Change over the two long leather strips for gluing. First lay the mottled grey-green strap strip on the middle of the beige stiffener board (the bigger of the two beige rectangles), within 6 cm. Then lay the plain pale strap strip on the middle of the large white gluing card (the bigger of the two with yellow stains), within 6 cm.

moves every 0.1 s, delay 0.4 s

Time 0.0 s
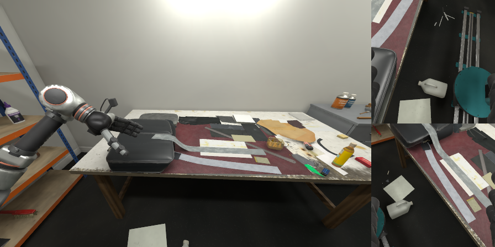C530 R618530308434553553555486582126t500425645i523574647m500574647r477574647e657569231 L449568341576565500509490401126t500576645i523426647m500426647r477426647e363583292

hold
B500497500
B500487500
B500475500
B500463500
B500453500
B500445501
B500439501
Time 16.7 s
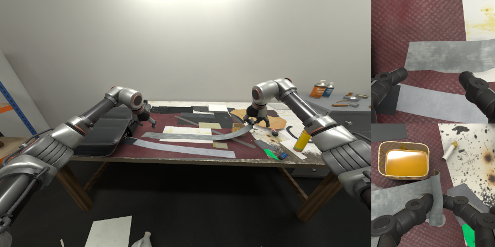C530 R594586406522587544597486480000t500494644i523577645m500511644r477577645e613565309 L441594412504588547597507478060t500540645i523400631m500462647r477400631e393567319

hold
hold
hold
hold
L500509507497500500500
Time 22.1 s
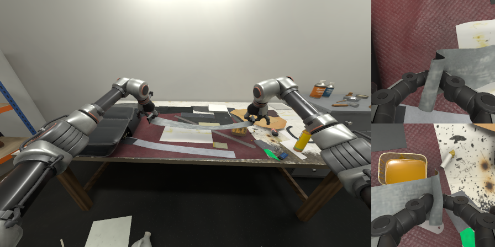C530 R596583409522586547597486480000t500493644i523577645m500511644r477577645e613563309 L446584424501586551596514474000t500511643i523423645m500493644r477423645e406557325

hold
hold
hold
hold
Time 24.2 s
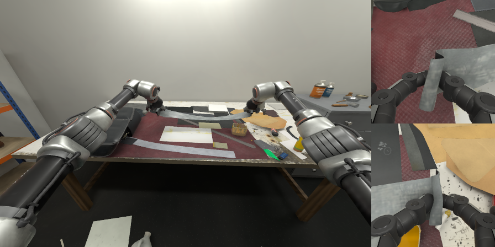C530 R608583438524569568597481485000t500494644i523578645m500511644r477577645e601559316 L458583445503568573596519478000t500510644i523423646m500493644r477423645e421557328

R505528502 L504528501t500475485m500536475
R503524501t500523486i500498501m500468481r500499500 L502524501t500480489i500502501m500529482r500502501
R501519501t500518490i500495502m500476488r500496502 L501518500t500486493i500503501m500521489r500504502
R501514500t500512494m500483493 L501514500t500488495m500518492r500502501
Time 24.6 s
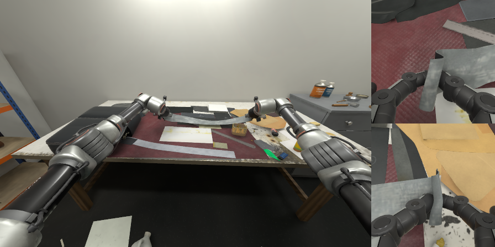C530 R614597442523559578597479487000t500494644i523578645m500511644r477577645e604569314 L465597448503558581596521481000t500510643i523423646m500493644r477423645e422568328

R500507500i500499500r500499500 L500507500i500501500
Ri500502499m500484493r500501499 Lt500489495i500498499m500517492r500498499
R501500499t500501498i500509496m500495498r500509496 Lt500499498i500491496m500505496r500492496
R502500499t500478502i500517491m500516502r500517491 L498499500t500519502i500483491m500481502r500481489
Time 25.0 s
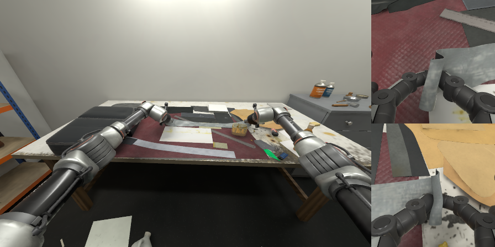C530 R615605443523558578597479487000t500494644i523575646m500511644r477575646e603572314 L465604448504558582596521481000t500510644i523425646m500493645r477425646e423571327

R504499499t500469502i500524485m500531503r500524486 L496499500t500533501i500480488m500465502r500484491
R506499499t500462500m500534502 L494499501t500534501i500483489m500462502r500483489
R508498498t500473499i500512491m500521500r500512491 L492498501t500523500i500488491m500476500r500487490
R508498498t500485498r500505495 L492498501i500493494m500490499
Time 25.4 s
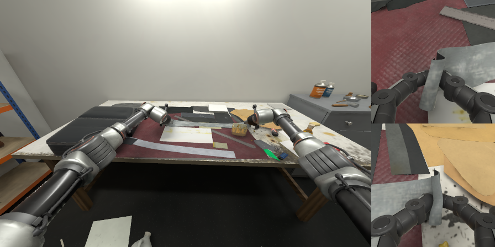C530 R615606443523558578597479487005t500490644i523582643m500513644r477582643e603573314 L465605448504558582596521481005t500513644i523417643m500491644r477418643e423572327

R505499499t500494499i500503498 L495499500i500497497
Rr500503497 Li500496496
L500500500i500497498
hold
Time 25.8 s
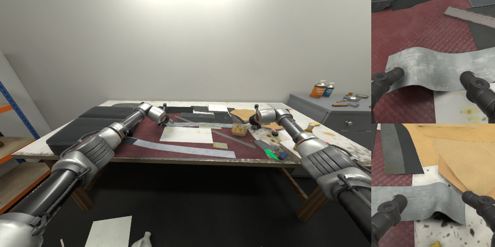C530 R618605442523558578597479487068t500457645i523601631m500543647r477600632e604573313 L462605449503558582596521481069t500543645i523400632m500457647r477401632e422572327

R500498499t500503500m500497500r500503497 L500498500t500498499i500497497m500503500
R499487496499501501500t500504500m500494500 L500490497498500500500t500496499m500505500
R498474493497501502500t500513499i500499501m500481498r500500499 L499480493496500500500t500496500m500505500
R495462485495501502500t500502500i500501499m500497500r500503497e511487497 L497472487495500499500m500504500
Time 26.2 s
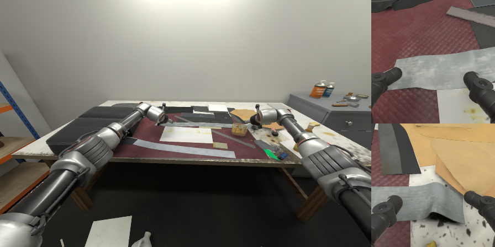C530 R619605442523558578597479487072t500454645i523602630m500544646r477600632e605573313 L462605449504558582596521481073t500546645i523399631m500455646r477398629e421572327

R491458478494501503500m500503500r500502498e515488494 L495470482493501499500t500489499i500504503m500516498r500502502
R485461471493500503500t500497501r500505495e518490491 L494473477492501500500t500498500i500500501m500503500r500500501
R480467466493500503500i500502498 L494478474493500500500i500499499m500497500r500499500
R475475463493501503500 L493483472493500499500m500493501
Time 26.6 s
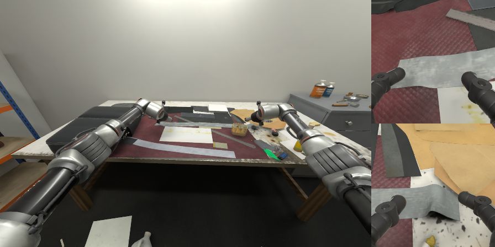C530 R617595438523561576597481486053t500461644i523601631m500532646r477597634e608569311 L461597445504561579596519480065t500543645i523397629m500460646r477398629e418568327

R471481462493501503500 L493488471493500499500i500499499
R468487461493501503500 L493493471493500500500
R466492461493500503500i500503497 L493496472493500500500
R465497462494500502500 L492499473493500500500
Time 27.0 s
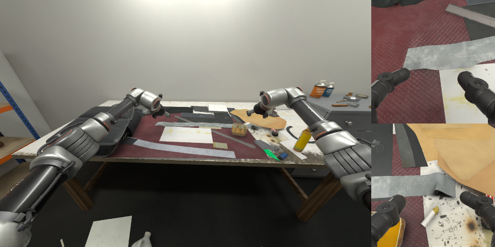C530 R610582426521568570598483487064t500458645i523601631m500540646r477597634e615567308 L459588436505568573596517478058t500539645i523398630m500464646r477397629e411565326

R463501463494501502500 L492501473494501499500
R462504464494501503500 L493503474494501499500
R462507465494500503500e496508502 L493504475494500500500
R462510465494500502500e494508504 L494505475494500500500e487507493
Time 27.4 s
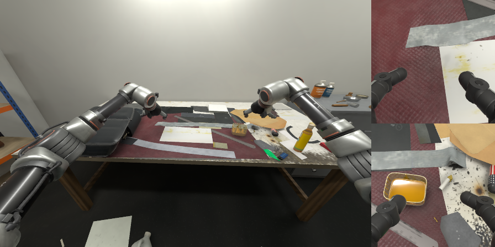C530 R594576407519575564598486487064t500458645i523601631m500540646r477598634e621566303 L455585422505575566596515476061t500540645i523398629m500462647r477398630e400563323

R462512466494500502500 L493507476494500500500e487508493
R461514467494501503500 L492508477494500500500
R462516468494501503500e494496505 L493508478494500499500
R465517471495500502500e496489504 L494509479495500499500
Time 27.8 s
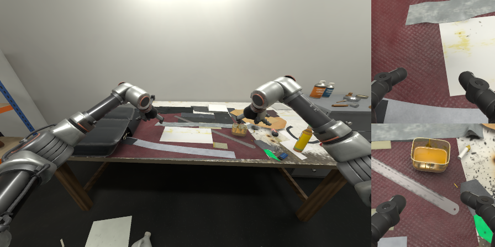C530 R578579391517579558598488487064t500458645i523601631m500540646r477598634e621569304 L452587410506580560596512475061t500540645i523398629m500462647r477398630e393565319

R469517474495500502500e496492504 L493509481495500500500
R473517477495500502500e494495505 L494509484495500500500
R478517481495500502500e495497504 L494509486495500500500
R482515485496501502500e494500504 L495507489496500500500
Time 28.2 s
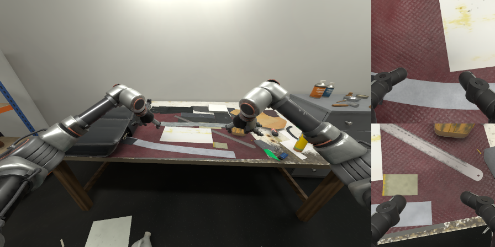C530 R562586377515584553599490486064t500458645i523601631m500540646r477598634e619568305 L449590400506584554596509474061t500540645i523398629m500462647r477398630e387567316

R487513487496500502500e497499502 L495506491497500500500
R493508493 L497504495
R498502498499500501500
hold
